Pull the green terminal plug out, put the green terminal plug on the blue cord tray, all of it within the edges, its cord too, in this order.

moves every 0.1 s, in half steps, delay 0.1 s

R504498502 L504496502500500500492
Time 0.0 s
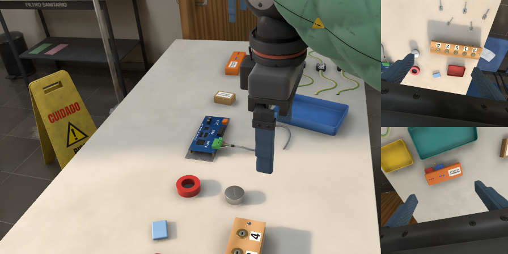C535 R530608551500600500461500408110e644569605 L524586351500600500461500408110e619576281

L501500510500490500500
R502496502 L498506522500476500484e483492512
L496516541500468500500e475492516
L492526557500464500493e466490523
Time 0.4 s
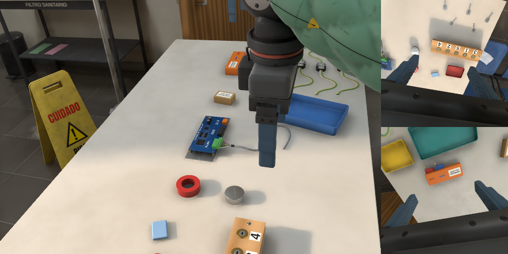C535 R530607551500600500461500408110e644569605 L523587354500600500472500404094e618576281

L487530572500464500500e461482530
L486534580500464500492e457470536
L486538582500462502500e460462538
L488536582500462502492e460456542
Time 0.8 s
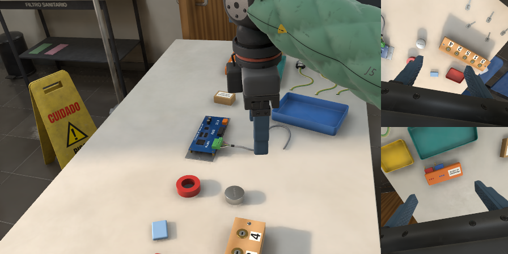C535 R530608551500600500461500408110e644569605 L520595369501600499498499400079e611573286

L488540584500462500500
L486540584502462500492
L484540584502462502500
L486540580500462502492e445486554
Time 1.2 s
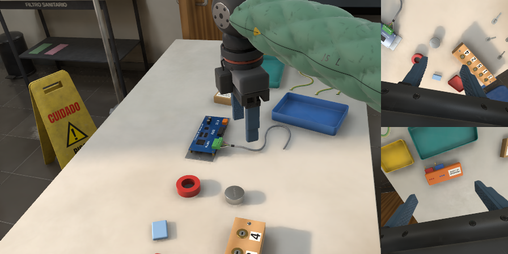C535 R530607551500600500461500408110e644569605 L516604386501600500526499403063e604565294

L486540582500462502500e439504554
L486542582502462500492e439508556
L486544582502460500500
L486544582500462500493
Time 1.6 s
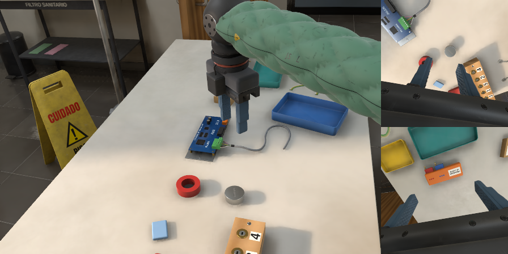C535 R530608551500600500461500408110e644569605 L512614404501600500552499415047e593564304

L487544578500462502500
L488546580500462502492
L487548574502464502500e452486569
L487552574502464500492e451490573
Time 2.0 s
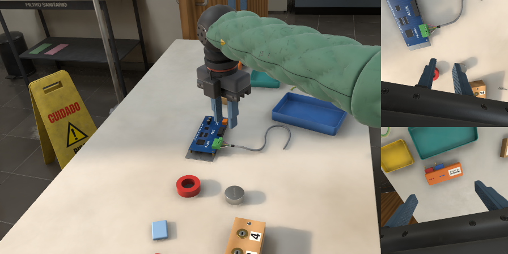C535 R530607551500600500461500408110e644569605 L509624420500600499574499432032e584562316

L488552565500462500500
L491552555500462502500
L494544539500464502500
L498532524500464502500e471530531
